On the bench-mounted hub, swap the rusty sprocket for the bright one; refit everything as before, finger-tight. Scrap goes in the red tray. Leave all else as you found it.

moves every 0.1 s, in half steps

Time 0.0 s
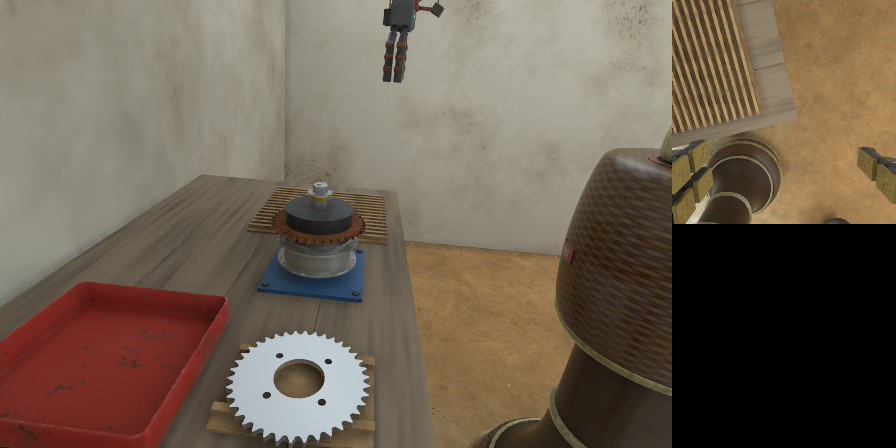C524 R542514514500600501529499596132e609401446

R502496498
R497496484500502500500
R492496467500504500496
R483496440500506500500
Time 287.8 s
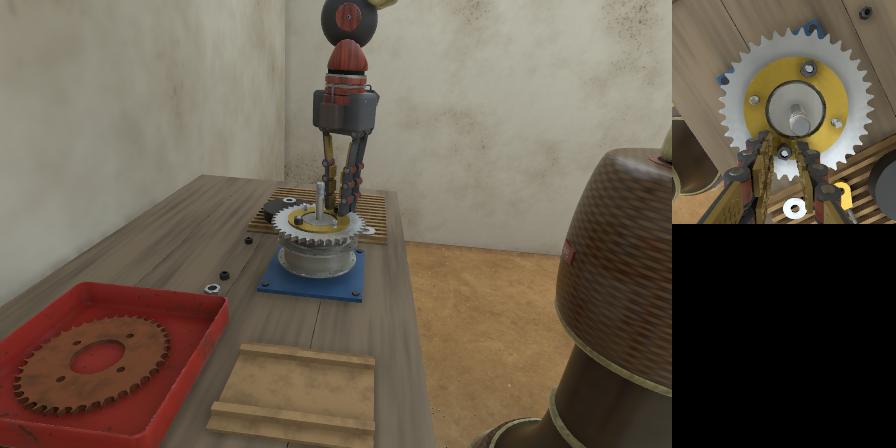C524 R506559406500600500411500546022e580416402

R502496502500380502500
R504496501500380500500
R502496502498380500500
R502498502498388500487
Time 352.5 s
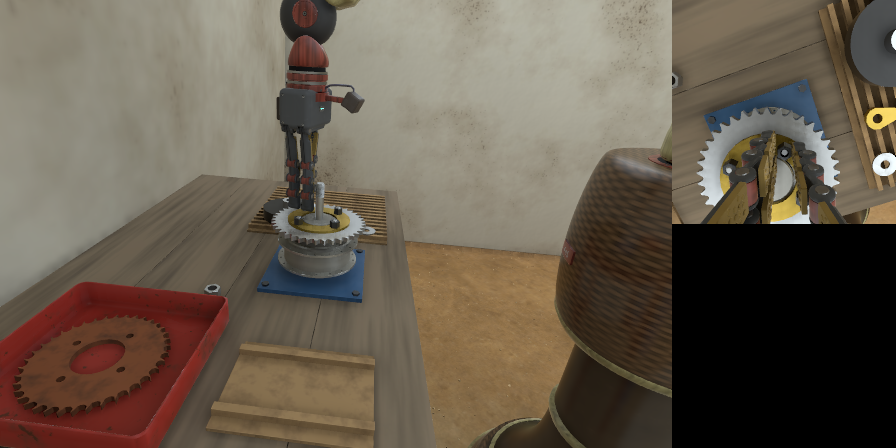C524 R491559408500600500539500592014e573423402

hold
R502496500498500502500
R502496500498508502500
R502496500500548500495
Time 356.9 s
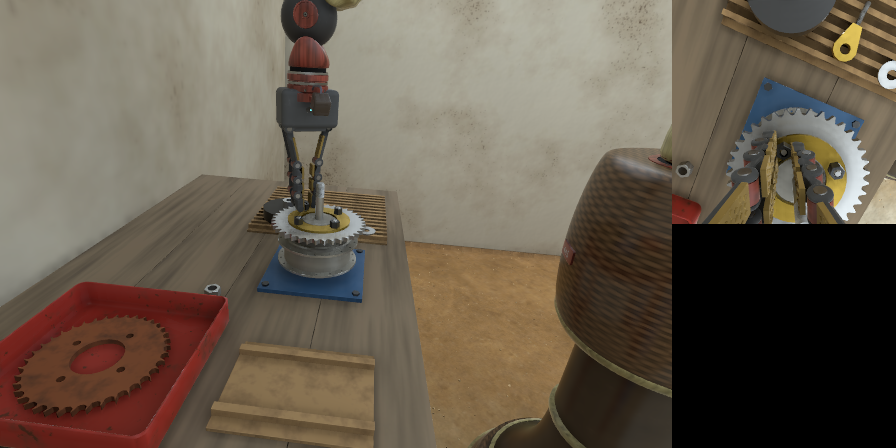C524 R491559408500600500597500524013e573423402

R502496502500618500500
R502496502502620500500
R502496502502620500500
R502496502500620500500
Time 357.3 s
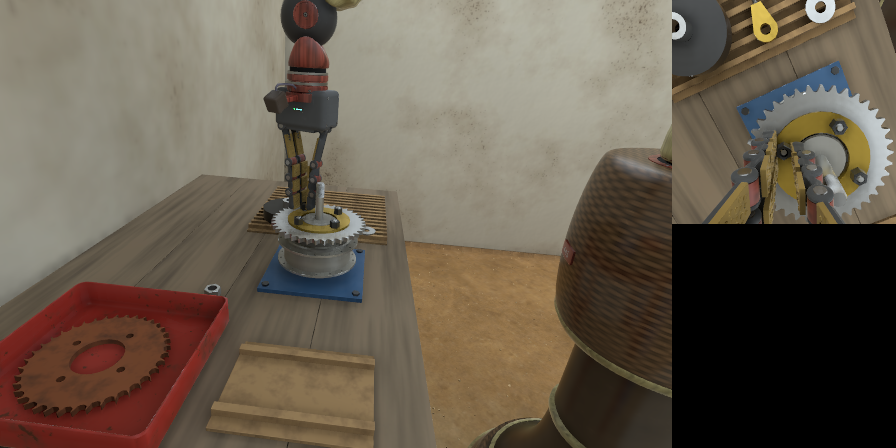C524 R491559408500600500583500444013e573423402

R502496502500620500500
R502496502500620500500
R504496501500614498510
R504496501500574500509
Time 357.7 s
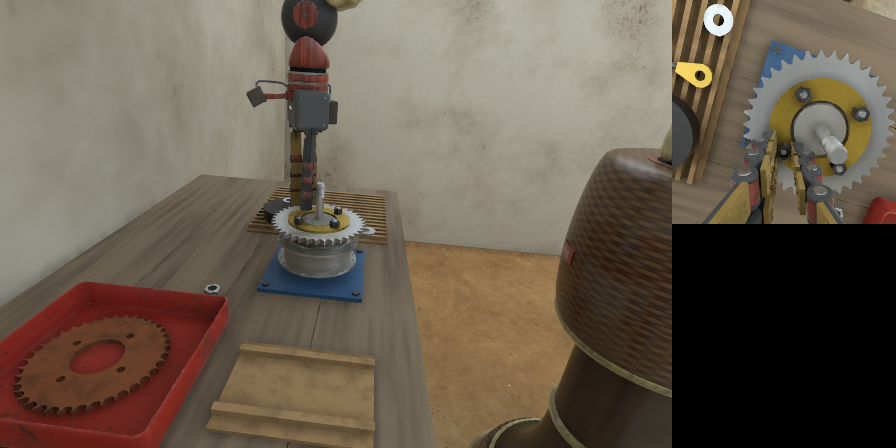C524 R491559408500600499518499402013e573423402

R504496499500530500500
hold
hold
R502498502500500500500
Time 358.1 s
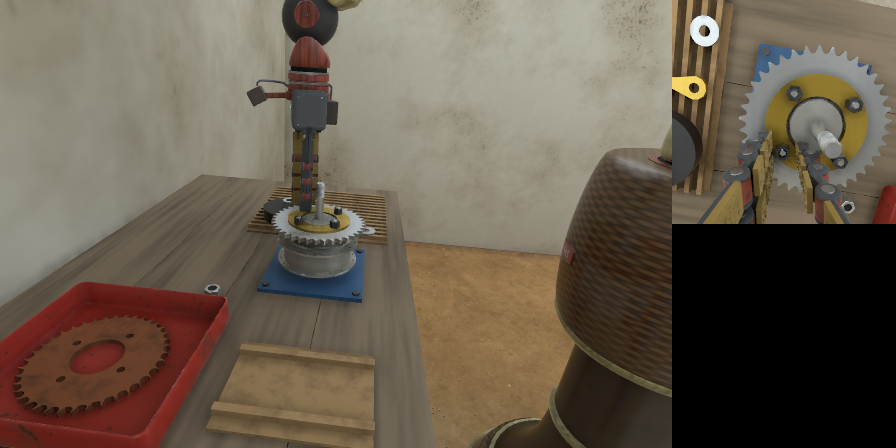C524 R491559407500600500513500401022e573423402

R502498502500492500500
R502496502500454500500
R502496502500410500500
R502496502500386500500
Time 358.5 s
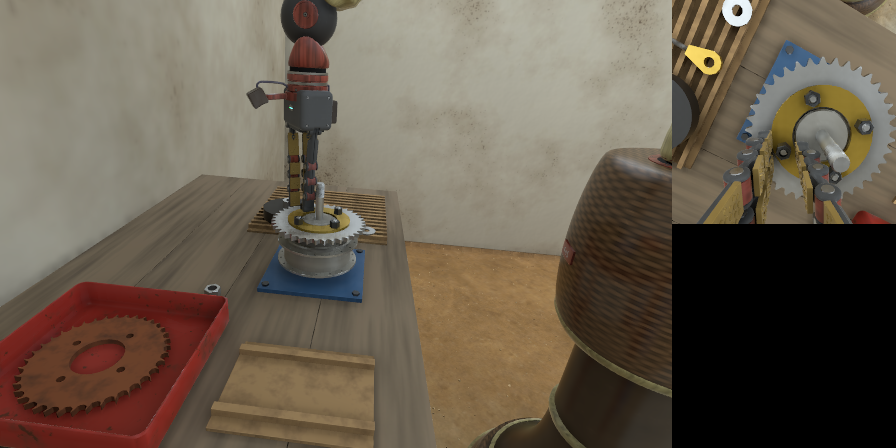C524 R491559408500600500551500414022e573423402

R502496502500380500500
R502496502498380502500
R502496502498380502500
R504496501498380500500
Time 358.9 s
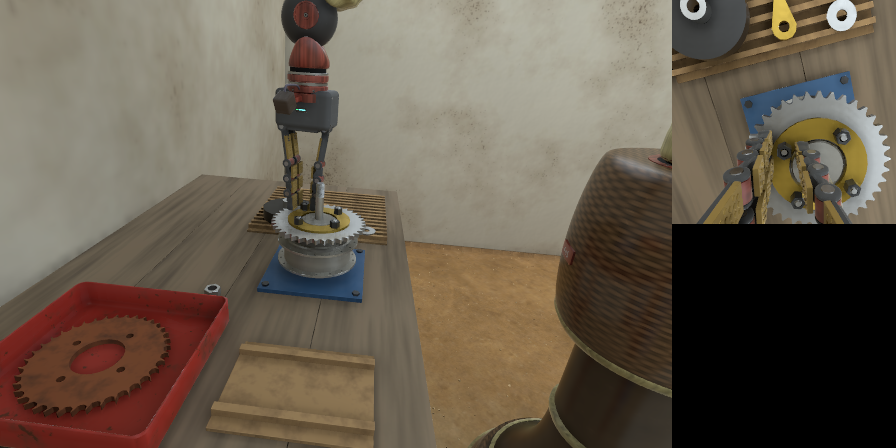C524 R491559408500600500598500480022e573423402

R504496501500380500500
R502498502500380500500
R502498502500388502486
R502496502498426500500
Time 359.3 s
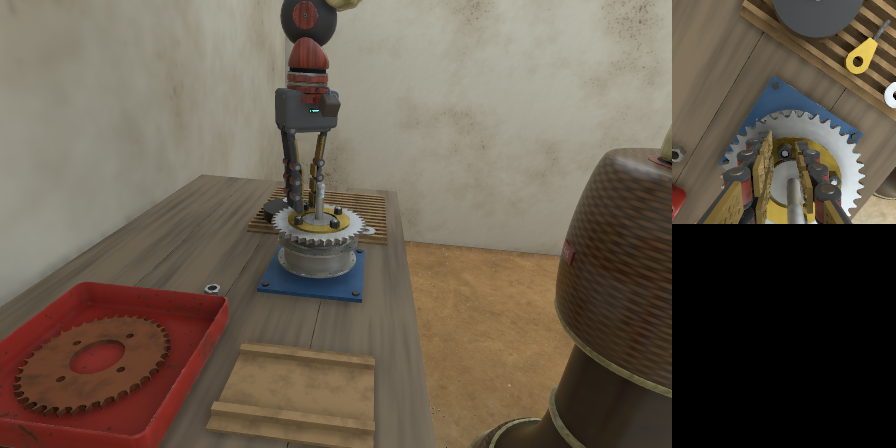C524 R491559408500600500583500556022e573423402

hold
R502496502500494500500
hold
hold
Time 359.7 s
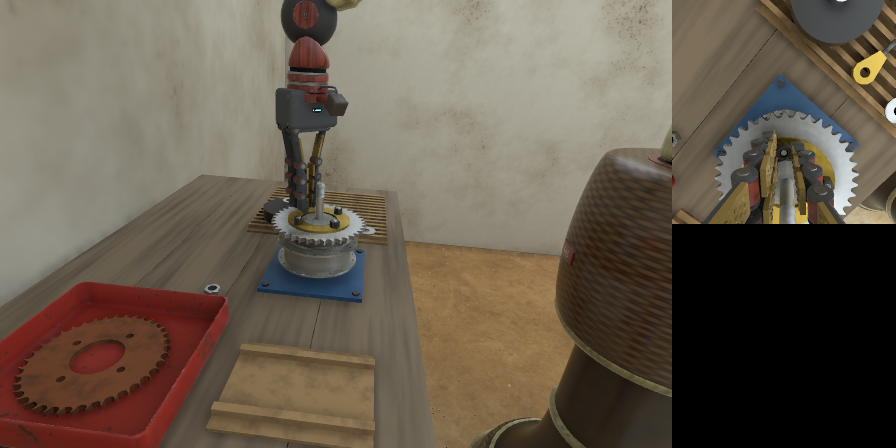C524 R491559408500600500579500561013e573423402

hold
hold
R502496500500548500500
R502496500500594500500
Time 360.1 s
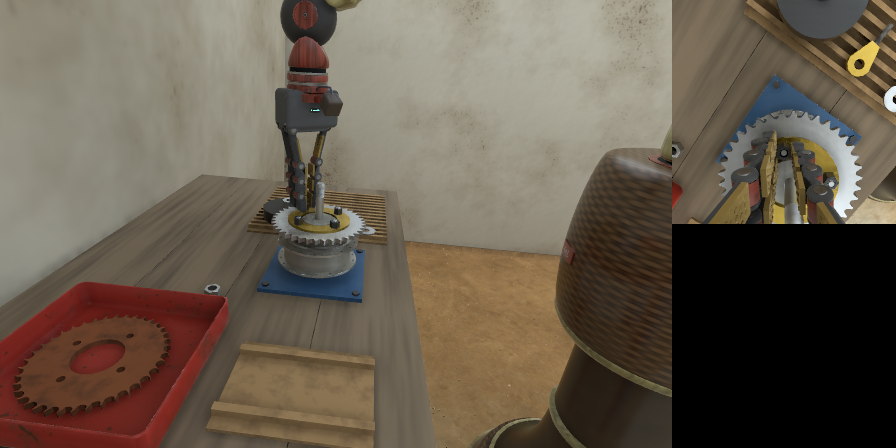C524 R491559408500600500590500544013e573423402

R502496500500618500500
R502496502500620500500
R502496502500622500500
R502496502500622500500
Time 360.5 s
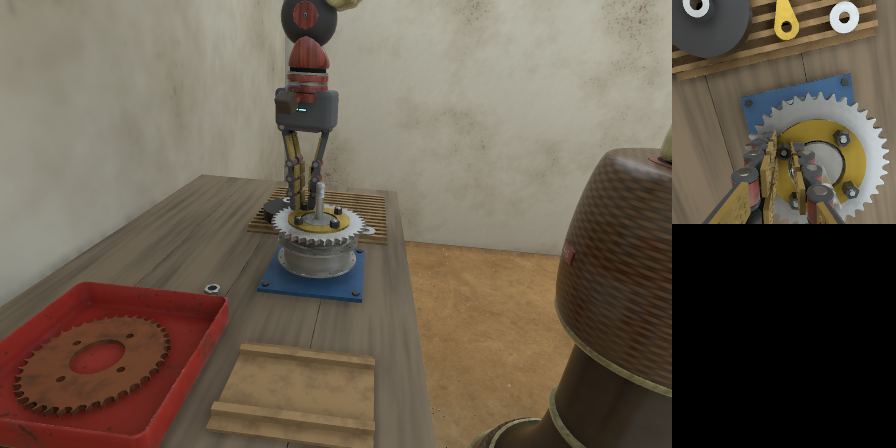C524 R491559408500600500593500462013e573423402

R502496500502620500500
R502496500502620500500
R502496500500620500500
R502496500500612500510
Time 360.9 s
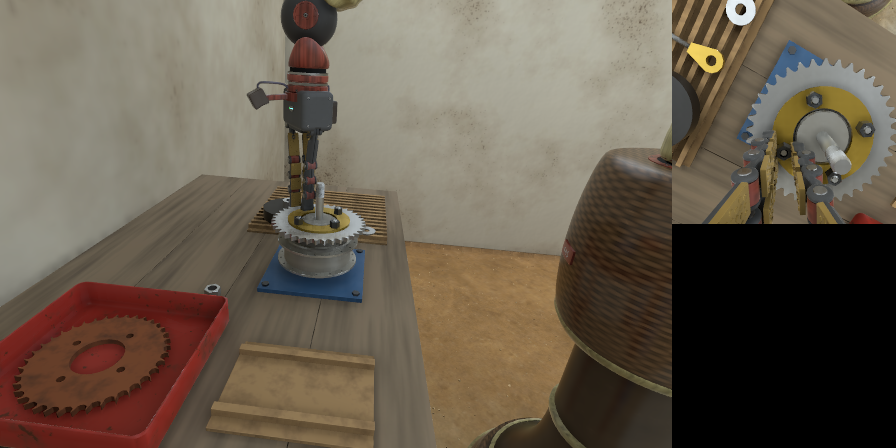C524 R491559408500600500534500406013e573423402

R502496502500574500509
hold
hold
hold
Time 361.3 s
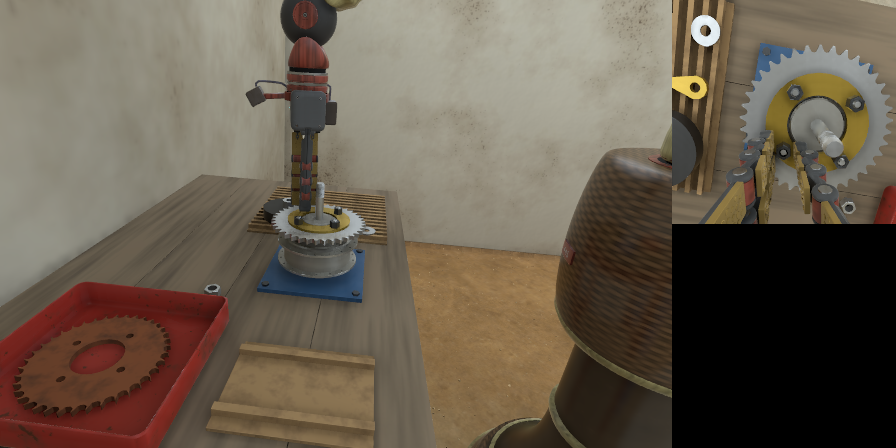C524 R491559408500600500513500401022e573423402

hold
R504498501500492500500
R504496501500452500500
R504496499498408500500
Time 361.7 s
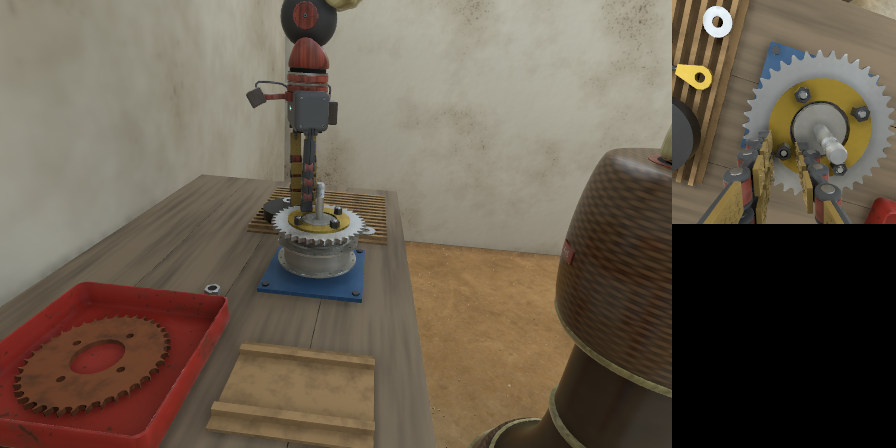C524 R491559408500600500533500406022e573423402

R502496500498382500500
R502498502498376502500
R502496502500374502500
R504496501500374502500
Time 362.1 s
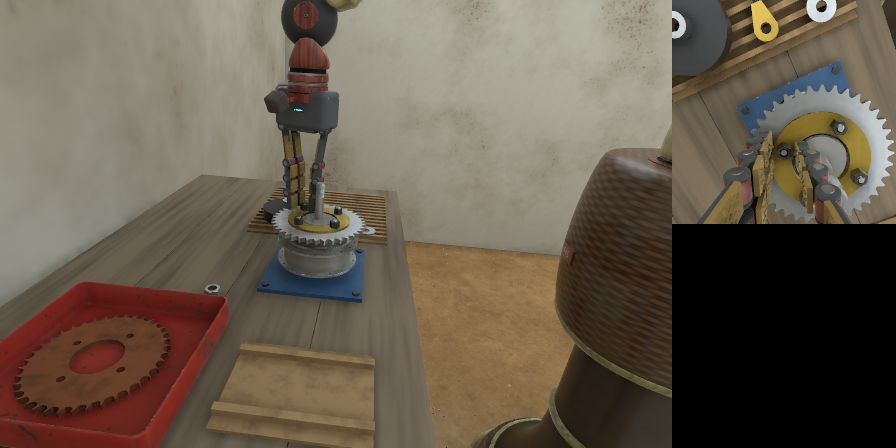C524 R491559408500600500593500464022e573423402

R502496502500374500500
R502498502498374500500
R502496502498376500500
R504496501500376500500
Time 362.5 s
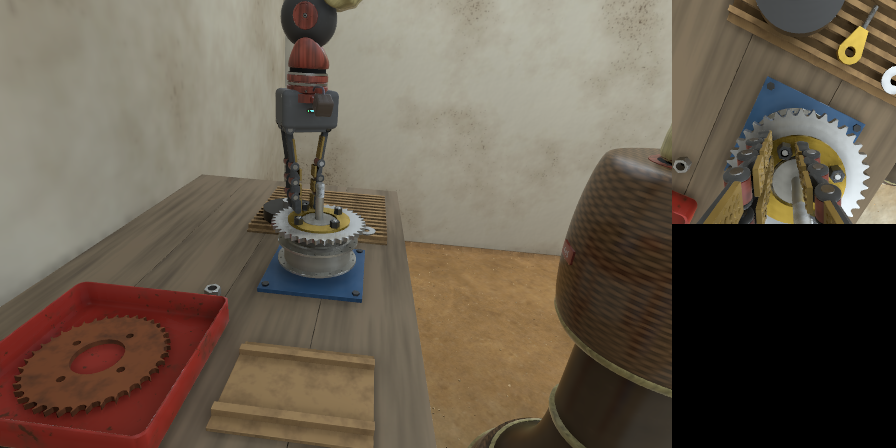C524 R491559408500600500588500548022e573423402

R505496503500374502500
R503496504498382502486
R503496504498424500500
R502496502500468500500
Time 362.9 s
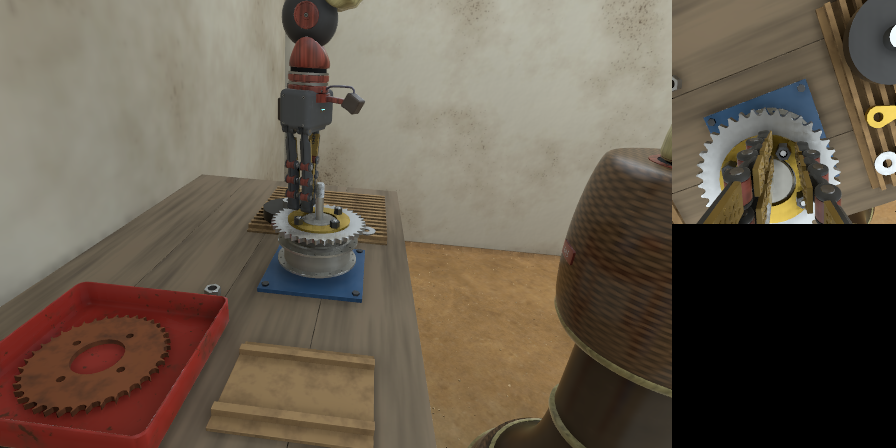C524 R491559408500600499539501592021e573423403

hold
hold
hold
hold
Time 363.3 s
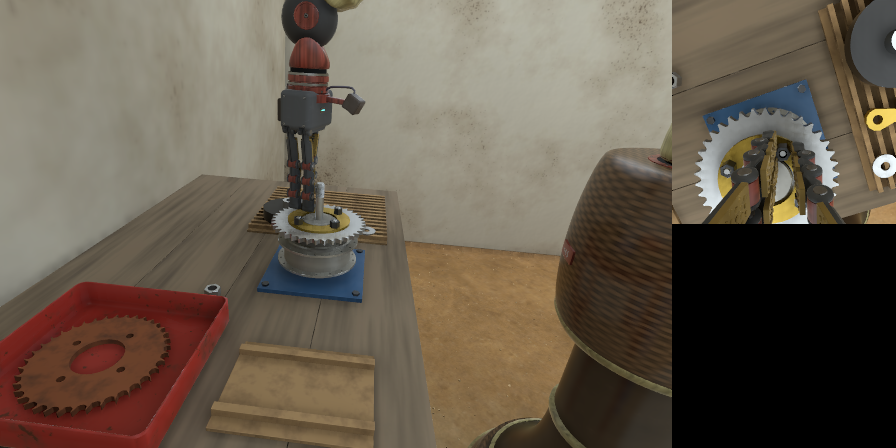C524 R491559408500600500539500592013e573423402

hold
R502496502500508500500
R504496499500548500500
R504496499500594500500
R504496499500620500500
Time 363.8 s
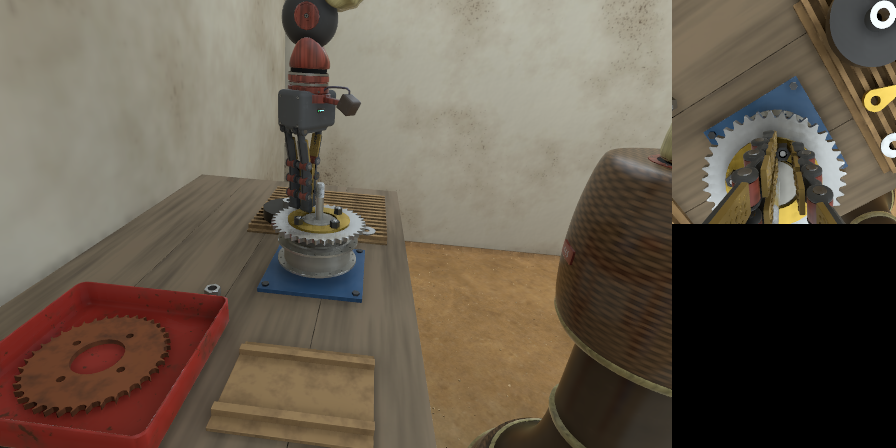C524 R491559408500600500565500576013e573423402

R504496499500626500500
R504496499500626498500
R504496499500626498500
R504496497500626500500
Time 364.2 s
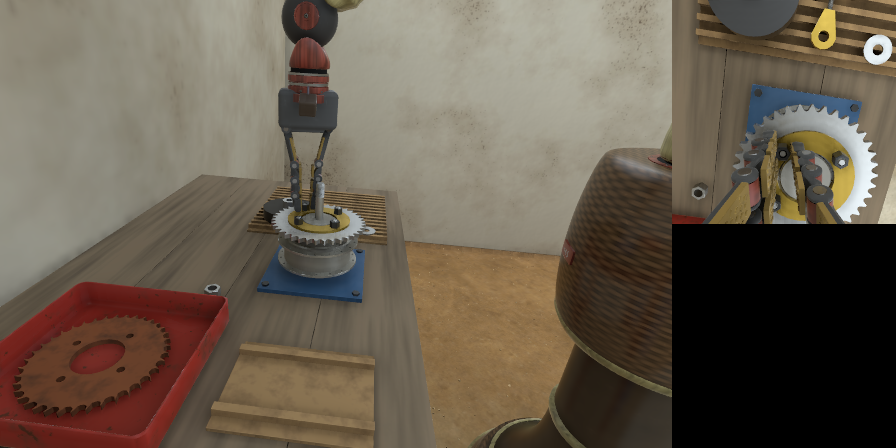C524 R491559408500600500600500499013e573423402

R502496498500626500500
R502496498500624500500
R502496500500624500500
R502496500500626500500
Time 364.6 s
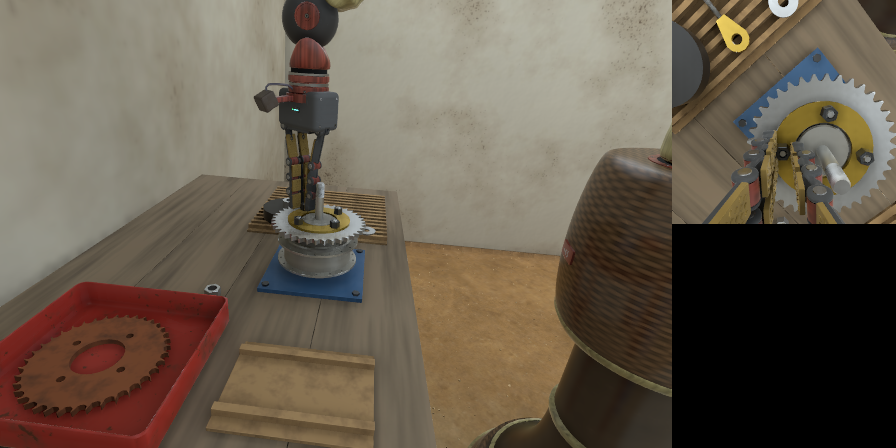C524 R491559408500600500564500423013e573423402

R502496500500618498510
R502496500500576498509
R502496500500532500500
hold
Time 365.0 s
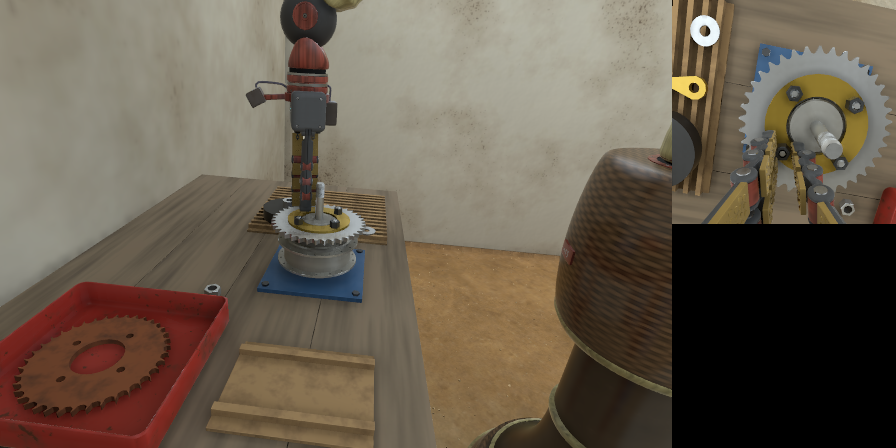C524 R491559407500600500512500401016e573423402

hold
hold
R502496502500492500500
R502496502500452500500
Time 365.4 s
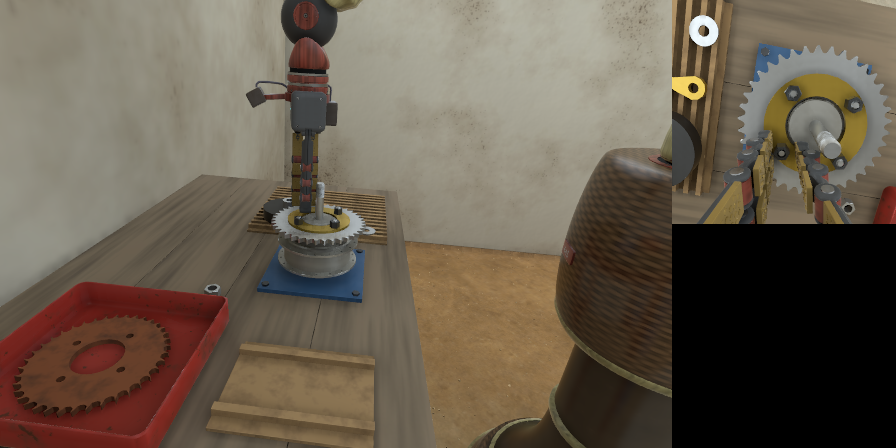C524 R491559407500600500514500401022e573423402

R502496502498406500500
R504496501498380500500
R504496501498376502500
R502496502500374502500
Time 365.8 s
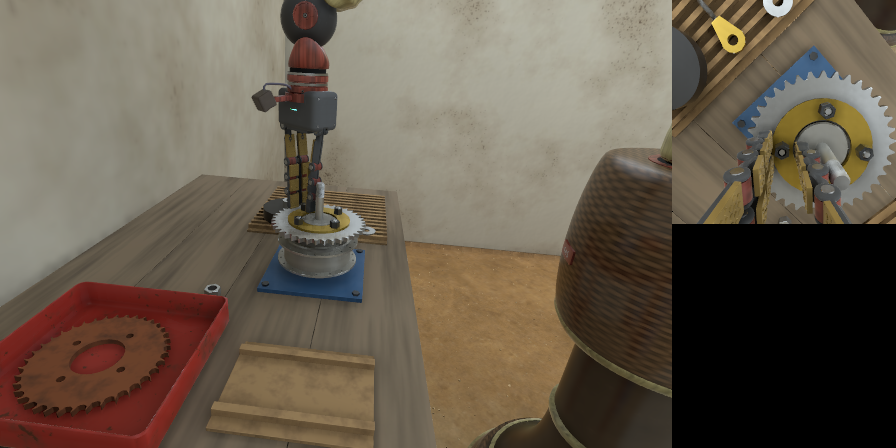C524 R491559407500600500576500436022e573423402

R502496502500374502500
R502496502500374500500
R502498502498376500500
R502498502498376500500
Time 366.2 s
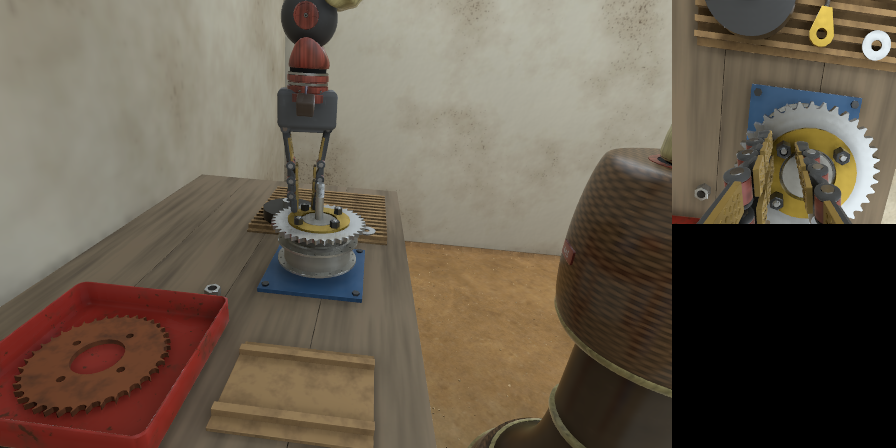C524 R491559407500600500598500518022e573423402

R502496502498376500500
R504496501500374502500
R503496504500382502487
R505496503500422500500
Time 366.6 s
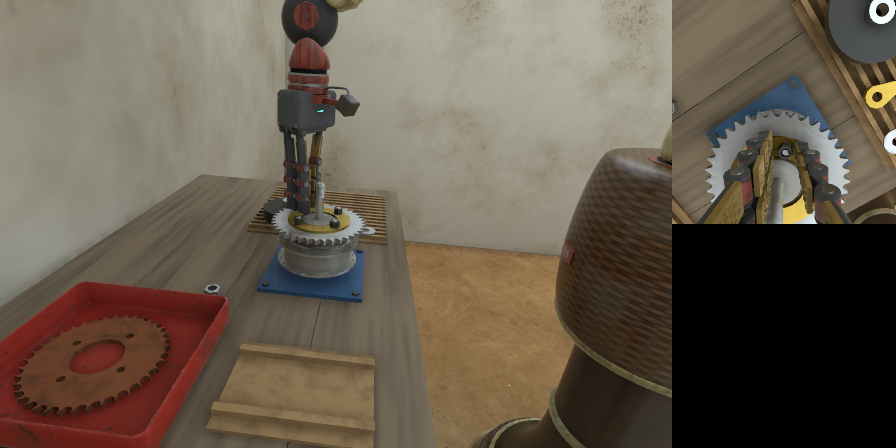C524 R491559407500600500551500586022e573423402

hold
hold
hold
hold
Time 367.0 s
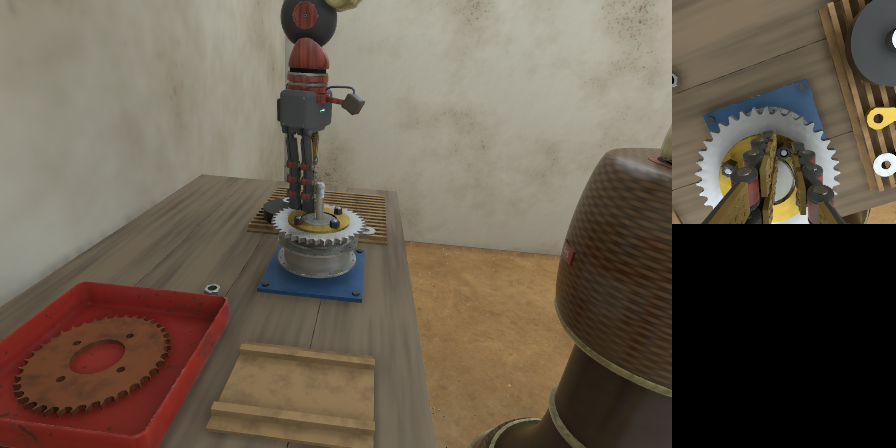C524 R491559408500600500539500592014e573423402

hold
R502496500500500500495
R502496500500508500500
R502496500500548500500
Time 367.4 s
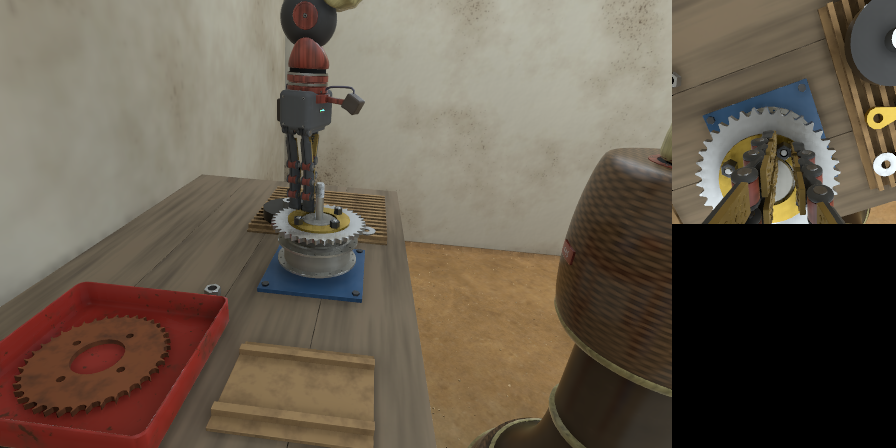C524 R491559408500600500540500591013e573423402

R502496500500592500500
R502496502500620500500
R502496502500626500500
R502496502500626500500
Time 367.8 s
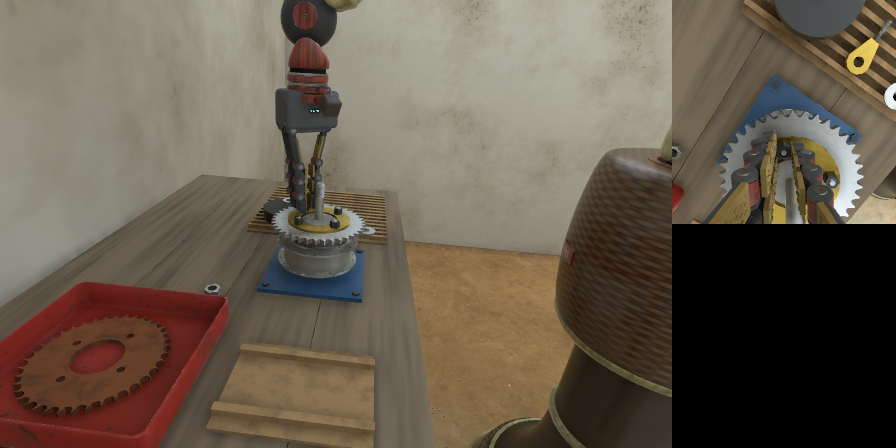C524 R491559408500600500591500541013e573423402

R502496502502624500500
R502496502502624500500
R502496502500626500500
R502496502500626500500
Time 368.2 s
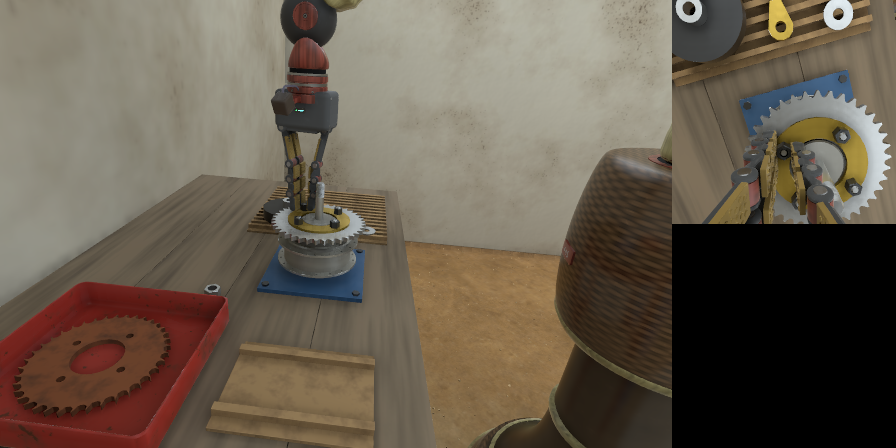C524 R491559408500600500590500457013e573423402

R504496501500626500500
R504496501502624498500
R504496501500618498510
R504496501500576500509
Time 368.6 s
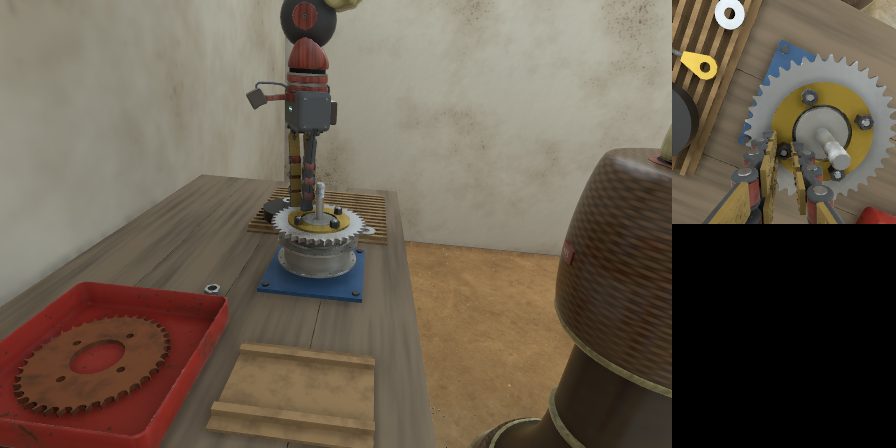C524 R491559408500600500526500404013e573423402

R504496499500532500500
hold
hold
hold
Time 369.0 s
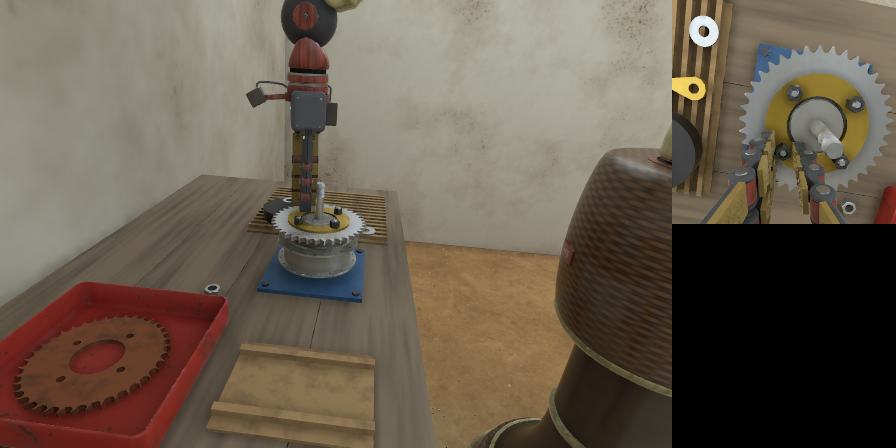C524 R491559408500600500512500401020e573423402

hold
hold
hold
hold
R502496502500452502500
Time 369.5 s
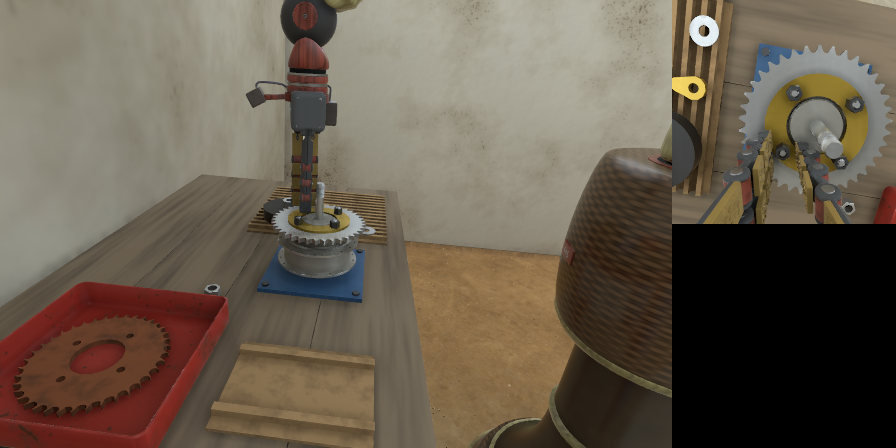C524 R491559408500600500514500401022e572423402

R502496502500404502500
R504496501500376500500
R504498501500374500500
R502498502498374500500
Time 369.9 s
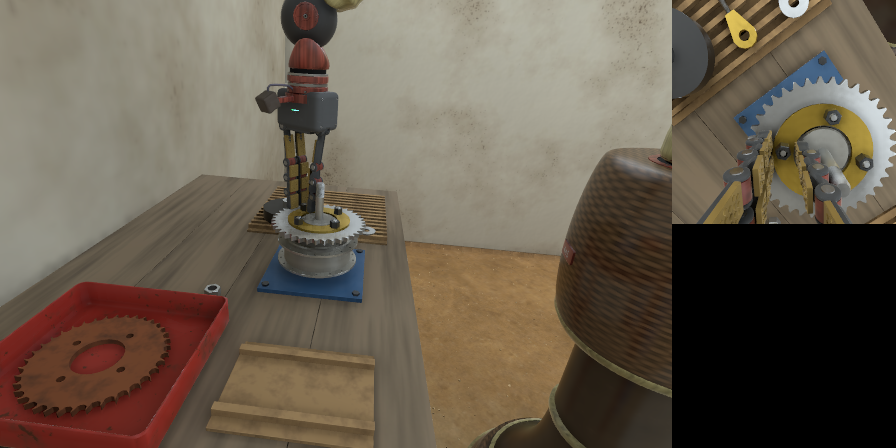C524 R491560408500600500583500445022e573423402

R502496502498376500500
R502496502498376502500
R502496502498374502500
R504496501500374500500
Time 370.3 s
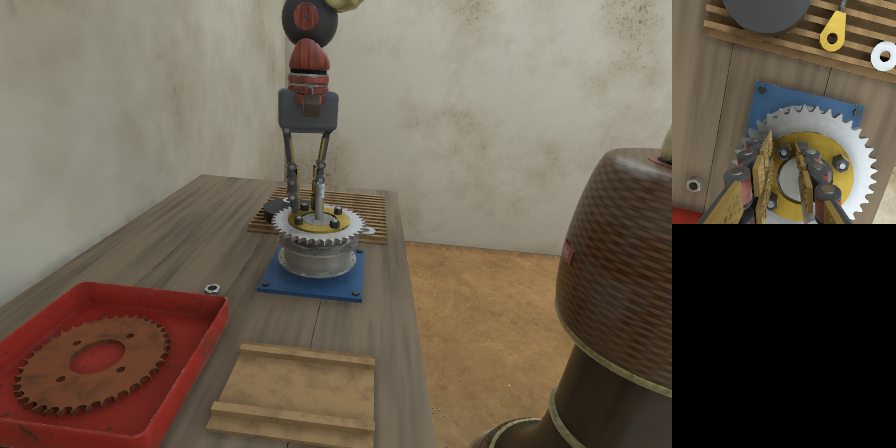C524 R491560408500600499596500528022e573423402

R502496502500376500500
R502496502500376500500
R503496504498382502486
R505496503498422502500
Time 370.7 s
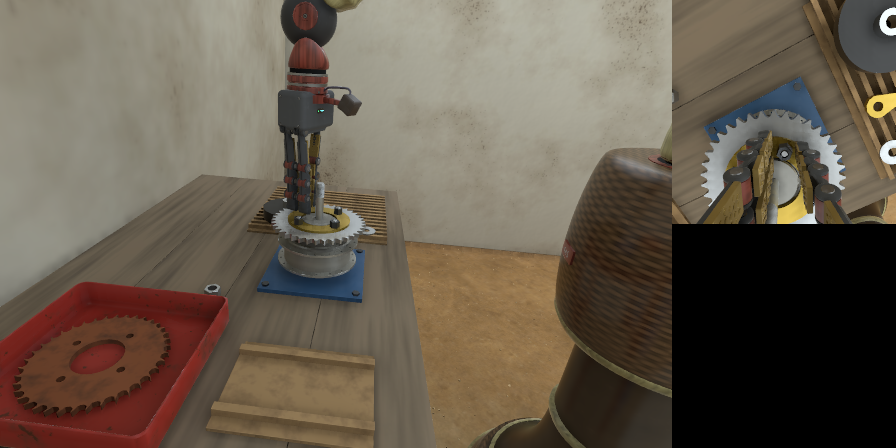C524 R491559408500600500544501590022e573423402

R505496503500468500500
hold
hold
hold
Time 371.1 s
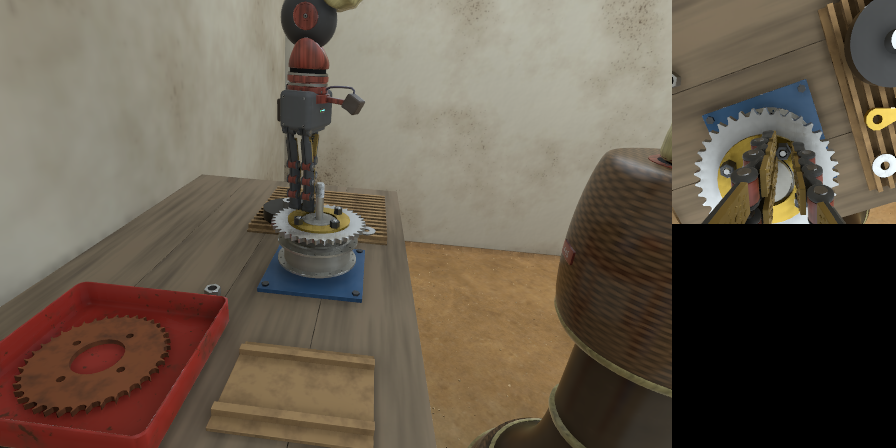C524 R491559408500600500539500592013e573423402

hold
hold
R502498502500508500500
R504498499500548500500
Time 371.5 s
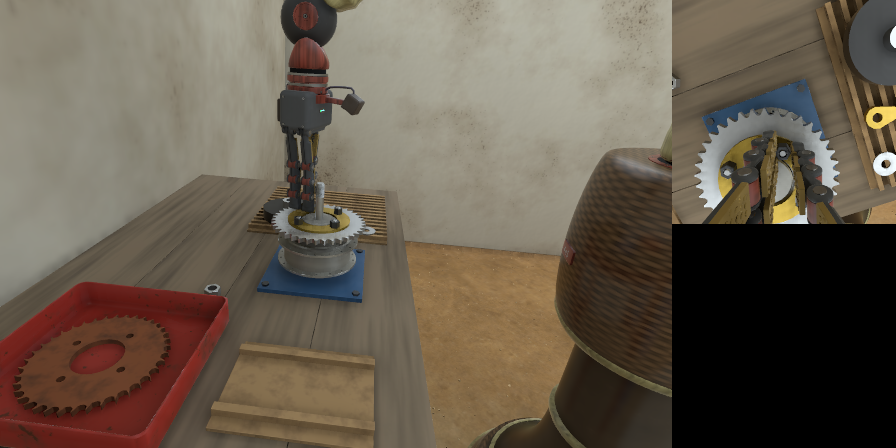C524 R491559408500600500543500590013e572423402

R504498499500594500500
R504498499500620500500
R504498499500624500500
R504498499500624500500
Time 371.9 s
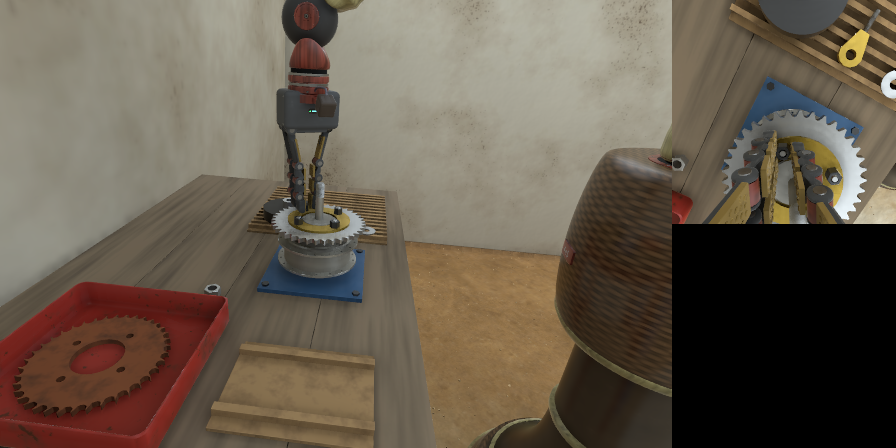C524 R491559408500600500595500531013e573423402

R504498499500626500500
R504498499500626500500
R504498499500626498500
R502498500500624498500
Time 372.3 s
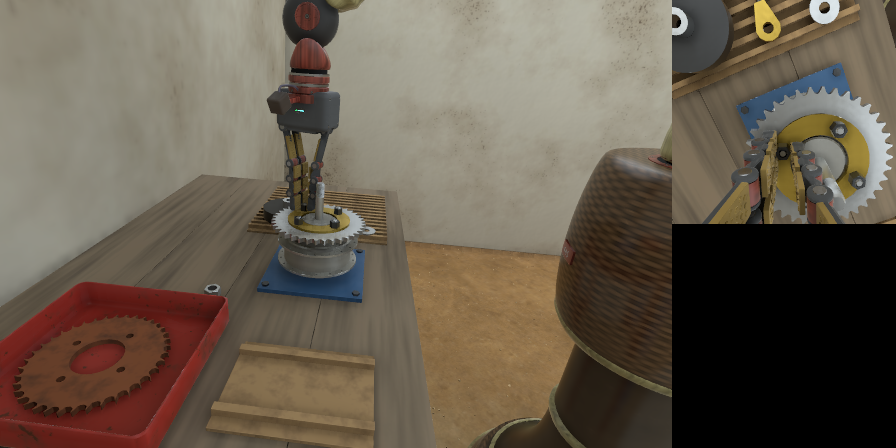C524 R491560408500600500585500447013e573423402

R502498500500624498500
R502498500500626500500
R502498500502618500510
R502498500500576500509
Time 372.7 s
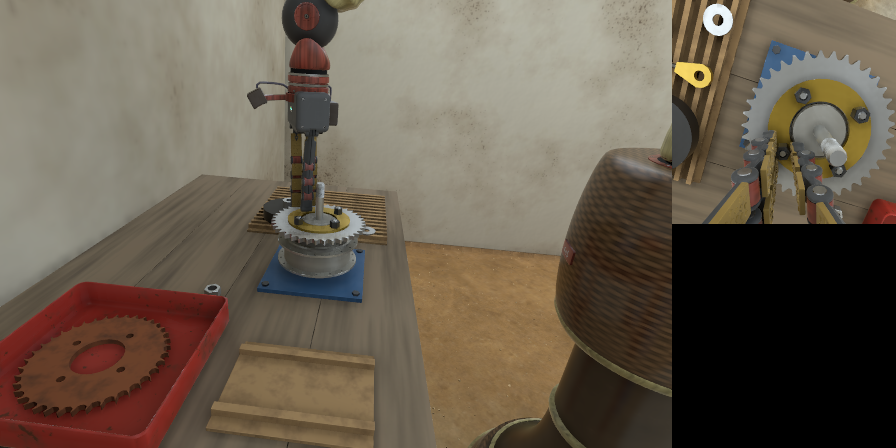C524 R491560407500600500518500402013e573423402

R502498500500532500500
hold
hold
R502494502
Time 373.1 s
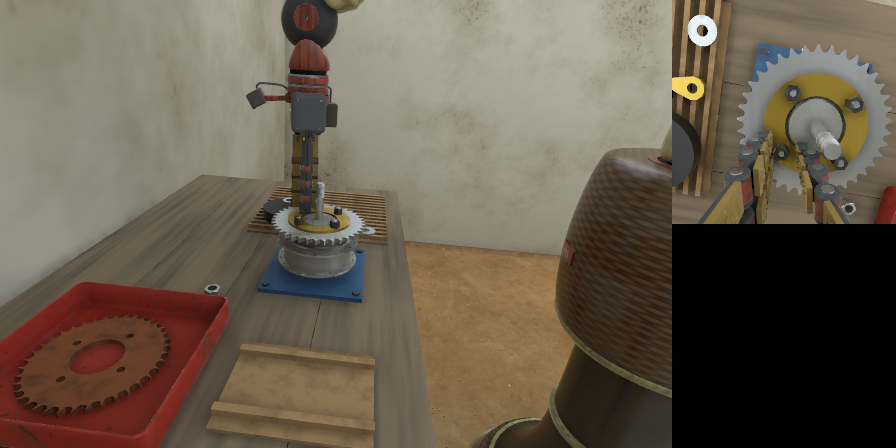C524 R491560407500600500512500401022e573423402

R504494501500492500500
R504496501500452500500
R502496502500406500500
R502496502498380500500
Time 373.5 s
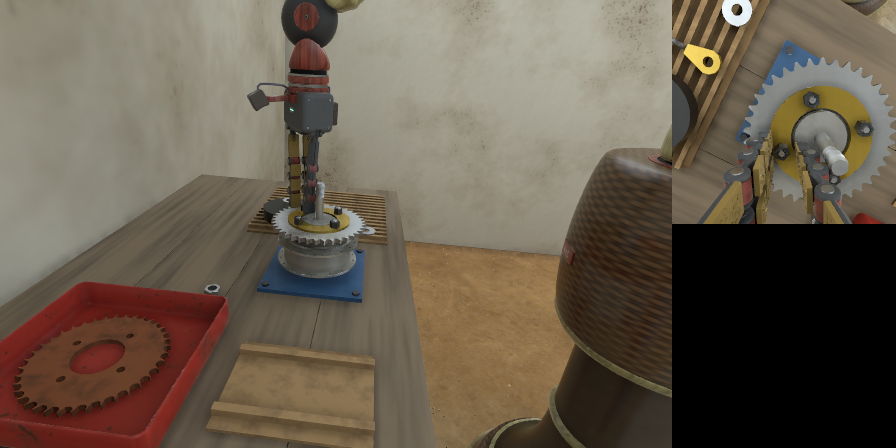C524 R491560407500600500552500415022e573423402

R502496502498374500500
R502498502498374500500
R502496502500374502500
R502496502500376502500
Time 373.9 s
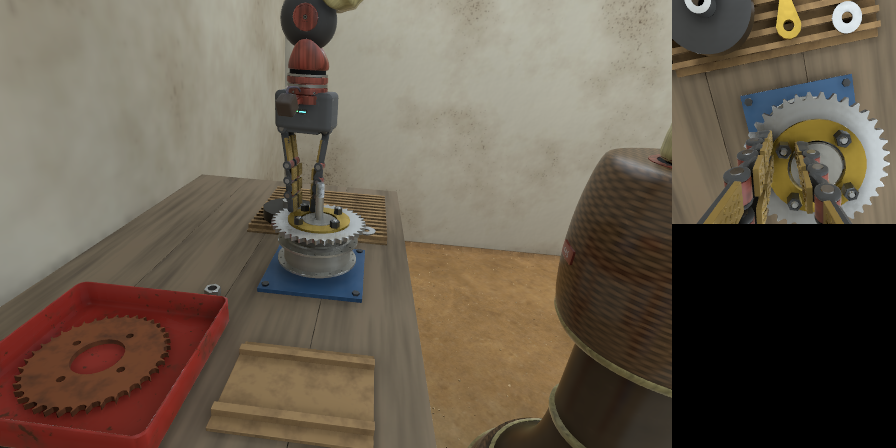C524 R491560407500600500599500485022e572424402

R504496501498376502500
R504496501498376500500
R502496502500374500500
R502496502500374500500
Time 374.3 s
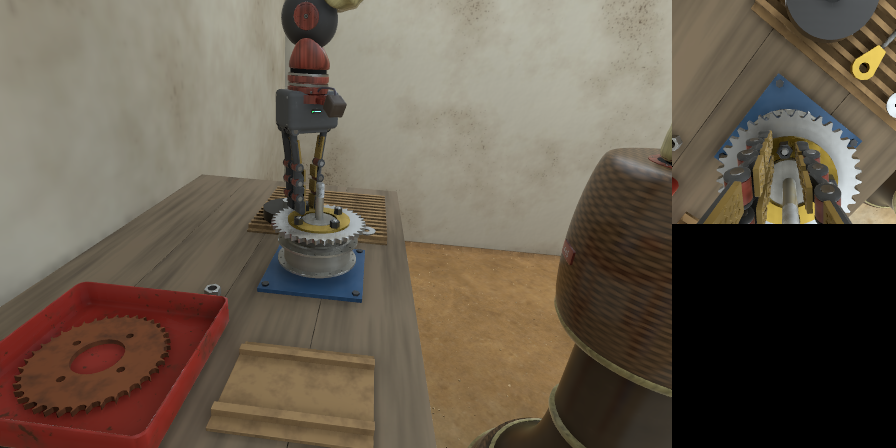C524 R491560407500600500575500566022e573423402

R504498501500382500478
R505496503498424500500
R505496503500468500500
hold
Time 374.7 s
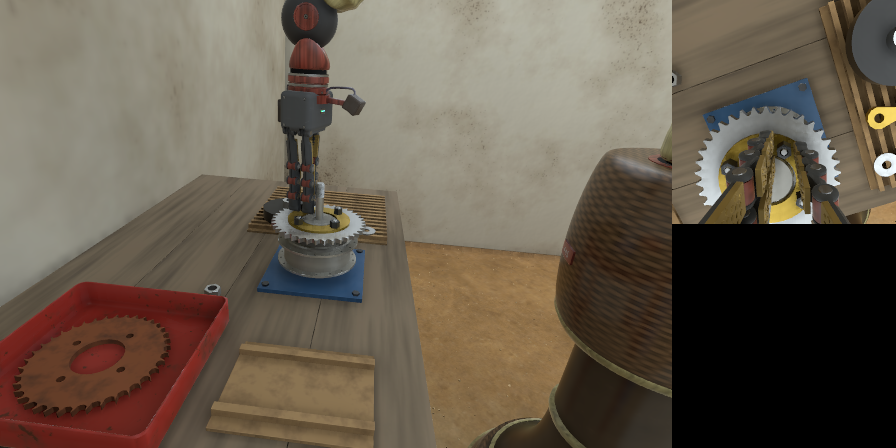C524 R491560408500600500538500592016e573423402

hold
hold
hold
hold
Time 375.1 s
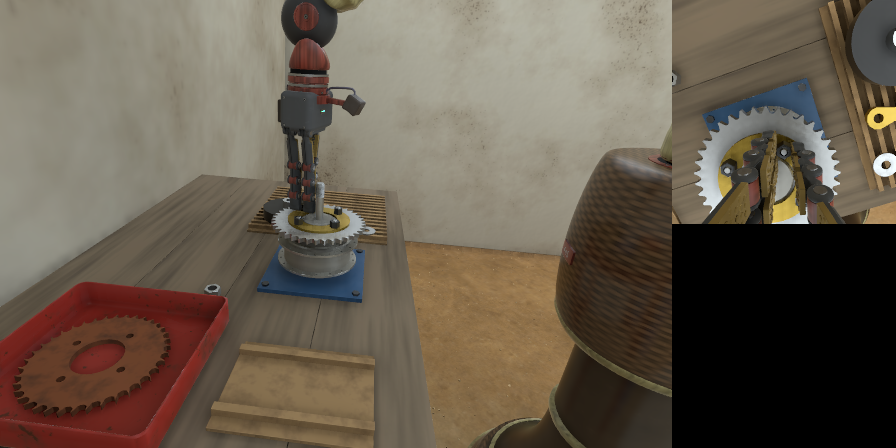C524 R491560408500600500539500592013e573423402

hold
hold
R502496500500542500500
R502496500500582500500
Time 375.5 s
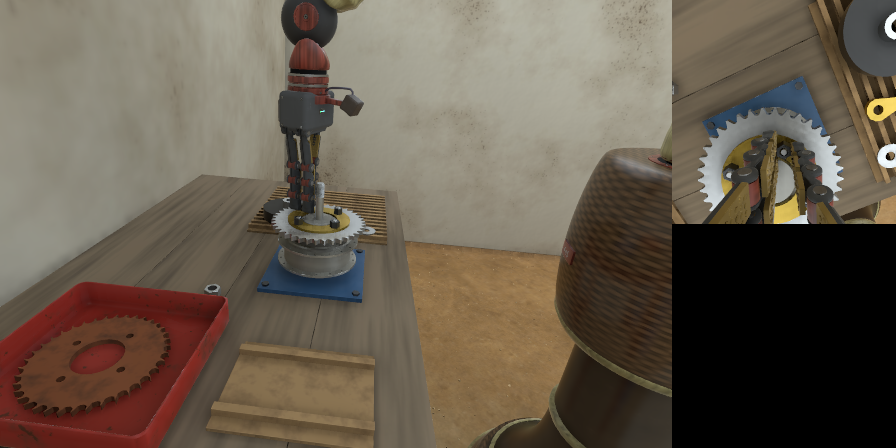C524 R491560408500600500555500584013e573423402

R502496500500604500500
R502496500500606500500
R502496500500606500500
R502496500500606500500
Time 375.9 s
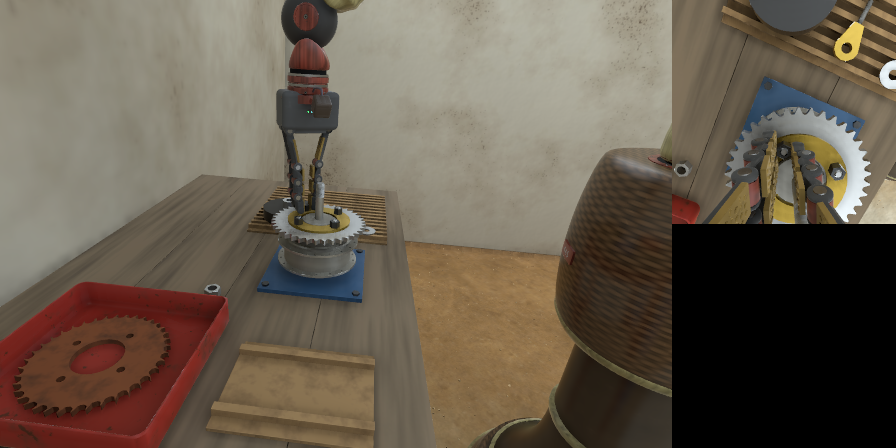C524 R491560407500600500597500526013e573423402

R502496500500606500500
R502496502500602500500
R502496502500582500500
R502496502500558500500
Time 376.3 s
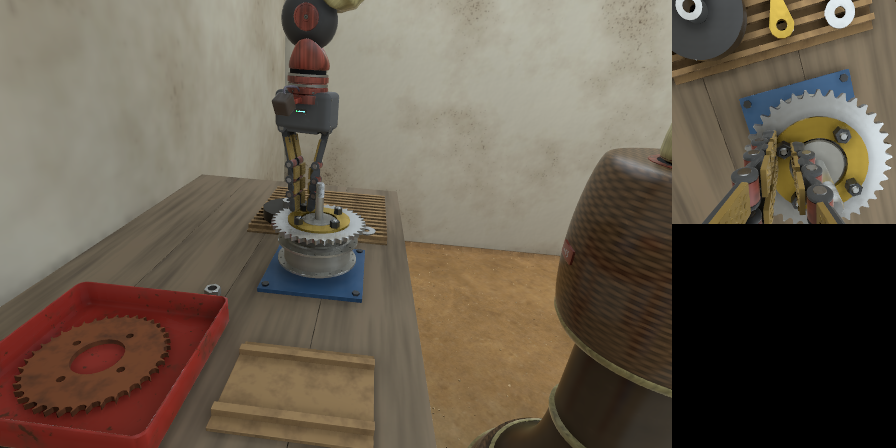C524 R491560407499600500593500463013e573423402

R502496502500544498500
R502496502500540498500
R502496502500540500500
R504496501500540500500
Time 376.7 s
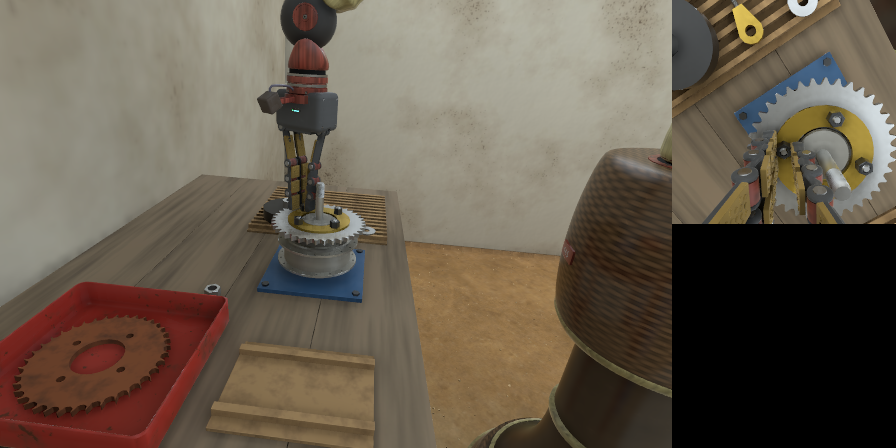C524 R491560407500600499579500438013e572424402

R504496501500540500500
R504496501500540500500
R504496501500540500500
R504496501500538500500
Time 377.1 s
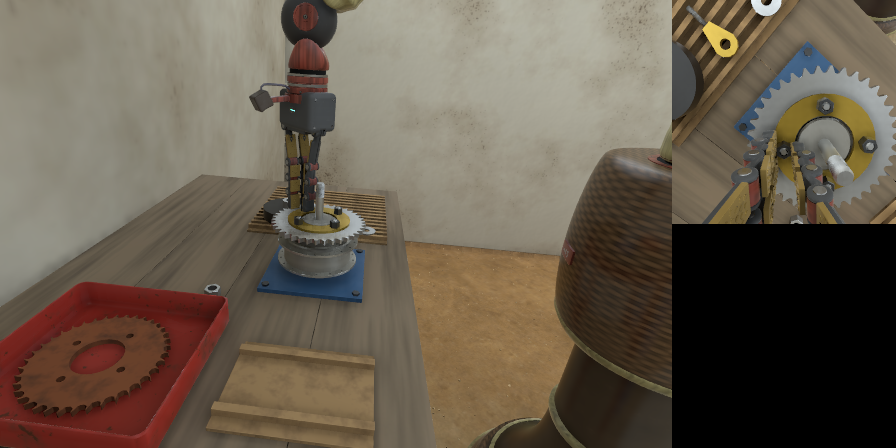C524 R491560408499600499559500419013e573423402

R504496499500530498500
R502496502500494500500
hold
hold
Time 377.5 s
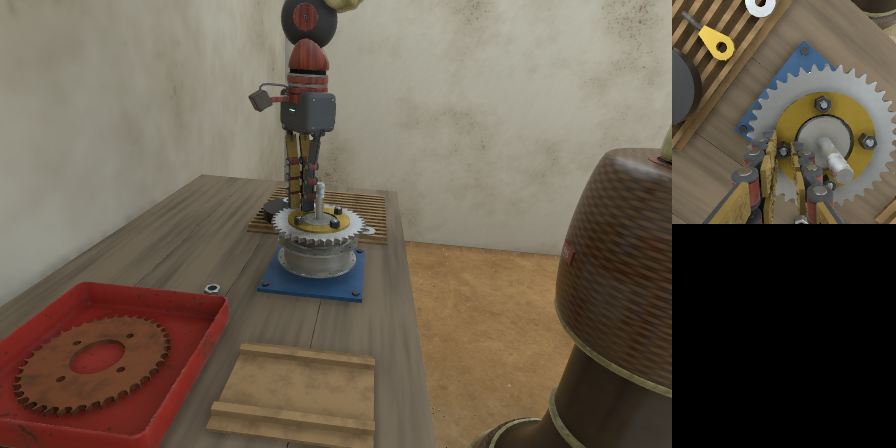C524 R491560408499600500558500419013e572423402

R502496502
hold
R502496502500500500510
R502496502500500500509
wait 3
